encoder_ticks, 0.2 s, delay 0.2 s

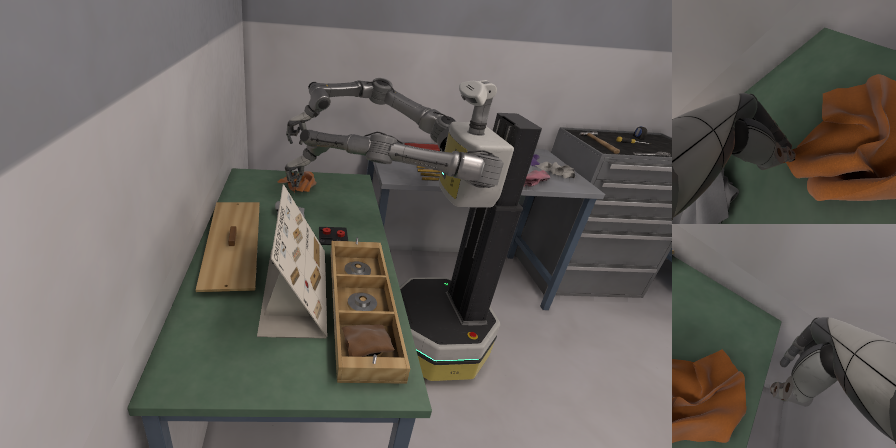R joints 93 70 -88 71 -95 58 -143, 763 -374 171, -1 0 -100, 98 -21 -1, 15, tips 15 29 134, 16 73 135, 7 47 80, -11 43 71. L joints 100 4 -97 32 -93 57 -127, 769 -168 44, -3 1 -100, -100 3 3, 0, tips 17 -42 135, 18 -58 136, 7 -48 68, -11 -47 60. Torso joints 607. Base. Camera 814 1566 866, -12 -85 -51, -99 10 7
3110,2846,1047,2858,972,2713,424,15,15,29,134,16,73,135,7,47,80,-11,43,71,3187,2091,945,2411,988,2698,605,0,17,-42,135,18,-58,136,7,-48,68,-11,-47,60,607,0,0,2048

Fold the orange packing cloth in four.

3110,2846,1047,2858,972,2713,424,15,15,29,134,16,73,135,7,47,79,-11,43,71,3187,2091,945,2411,988,2698,605,1,21,-74,121,24,-25,121,7,-48,68,-11,-47,60,607,0,0,2048
